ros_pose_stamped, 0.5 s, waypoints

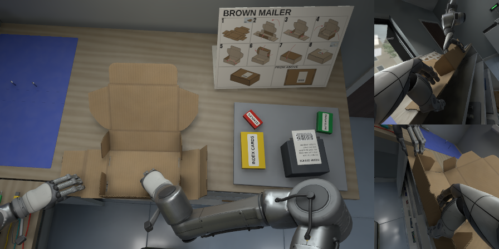R 484 -14 884, -10 -9 -99, 73 67 -14, 62, tips 12 12 134, 25 91 135, 6 89 135, -11 86 131. L 475 262 867, 35 -51 -79, -45 65 -62, 50, tips 13 -17 134, 25 -83 135, 7 -84 135, -11 -85 131. Base. Camera 378 -117 1882, 33 2 -94, 6 -100 0
right_pose: {position: {x: 0.4838, y: -0.0143, z: 0.8835}, orientation: {x: -0.400, y: -0.914, z: 0.063, w: 0.028}}
right_gripper: {position: 0.0623}
right_thumb: {thumb_x: 0.0122, thumb_y: 0.0119, thumb_z: 0.1341}
right_index: {index_x: 0.0247, index_y: 0.0912, index_z: 0.1349}
right_middle: {middle_x: 0.0063, middle_y: 0.0895, middle_z: 0.1351}
right_ring: {ring_x: -0.0114, ring_y: 0.0857, ring_z: 0.1314}
left_pose: {position: {x: 0.4748, y: 0.2615, z: 0.8672}, orientation: {x: -0.282, y: 0.902, z: -0.311, w: 0.098}}
left_gripper: {position: 0.0500}
left_thumb: {thumb_x: 0.0132, thumb_y: -0.0175, thumb_z: 0.1339}
left_index: {index_x: 0.0249, index_y: -0.0834, index_z: 0.1355}
left_middle: {middle_x: 0.0068, middle_y: -0.0839, middle_z: 0.1352}
left_ring: {ring_x: -0.0111, ring_y: -0.0848, ring_z: 0.1311}
base: {forward: 0.0000, left: 0.0000, turn_left: 0.000}

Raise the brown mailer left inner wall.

right_pose: {position: {x: 0.4812, y: -0.0184, z: 0.8726}, orientation: {x: -0.399, y: -0.913, z: 0.081, w: 0.034}}
right_gripper: {position: 0.0596}
right_thumb: {thumb_x: 0.0122, thumb_y: 0.0142, thumb_z: 0.1341}
right_index: {index_x: 0.0247, index_y: 0.0892, index_z: 0.1350}
right_middle: {middle_x: 0.0062, middle_y: 0.0891, middle_z: 0.1349}
right_ring: {ring_x: -0.0114, ring_y: 0.0855, ring_z: 0.1314}
left_pose: {position: {x: 0.4769, y: 0.2570, z: 0.9219}, orientation: {x: -0.215, y: 0.920, z: -0.319, w: 0.074}}
left_gripper: {position: 0.0492}
left_thumb: {thumb_x: 0.0131, thumb_y: -0.0182, thumb_z: 0.1338}
left_index: {index_x: 0.0251, index_y: -0.0830, index_z: 0.1357}
left_middle: {middle_x: 0.0070, middle_y: -0.0836, middle_z: 0.1352}
left_ring: {ring_x: -0.0111, ring_y: -0.0846, ring_z: 0.1311}
base: {forward: 0.0001, left: 0.0000, turn_left: 0.000}
